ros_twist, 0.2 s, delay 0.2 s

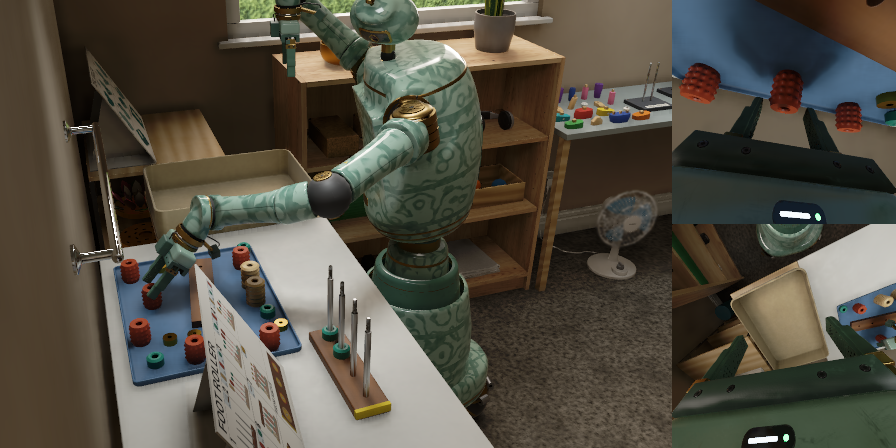R 352 -102 411, 1 0 -100, -1 100 0, 110. L 709 353 58, 65 14 -75, -21 98 0, 58. Base. Camera 522 1743 933, -14 -87 -47, -99 16 1

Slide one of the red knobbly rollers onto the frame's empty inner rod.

right_twist: {linear: {x: 0.000, y: 0.000, z: 0.000}, angular: {x: 0.00, y: 0.00, z: 0.00}}
right_gripper: {position: 0.110}
left_twist: {linear: {x: -0.001, y: 0.002, z: -0.020}, angular: {x: 0.00, y: 0.00, z: 0.00}}
left_gripper: {position: 0.058}
cmd_vel: {linear: {x: 0.000, y: 0.000}, angular: {z: 0.00}}
